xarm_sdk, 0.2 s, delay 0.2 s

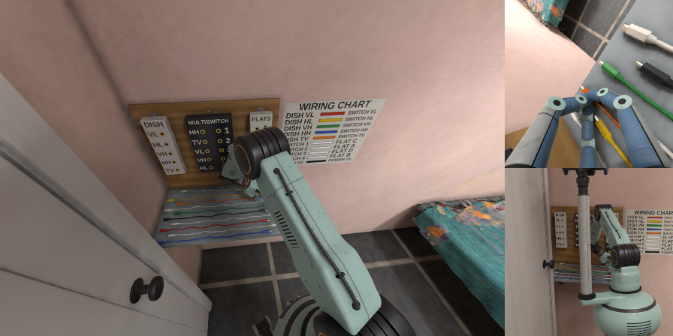R 491 -112 860, -18 -67 -72, 21 69 -69, 0, tips 0 -2 144, 9 3 146, -9 2 146. Base. Head -25 43. Camera 47 175 1544, 66 -31 -69, -42 -91 0
arm.set_servo_cartesian([490.7, -112.3, 859.7, -136.1, 0.7, 163.9])
arm.set_gripper_position(0)
arm.move_thumb(0.0, -2.4, 143.5)
arm.move_index(8.8, 2.6, 146.0)
arm.move_middle(-9.1, 2.4, 146.0)
base.move(0.0, 0.0, 0.0)
head.move(-24.9, 43.5)

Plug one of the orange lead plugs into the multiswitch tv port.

arm.set_servo_cartesian([490.2, -110.4, 890.3, -136.2, 0.5, 165.2])
arm.set_gripper_position(230)
arm.move_thumb(0.0, 20.6, 125.4)
arm.move_index(-27.1, -15.3, 112.1)
arm.move_middle(25.9, -15.4, 113.0)
base.move(-0.2, 0.1, 0.0)
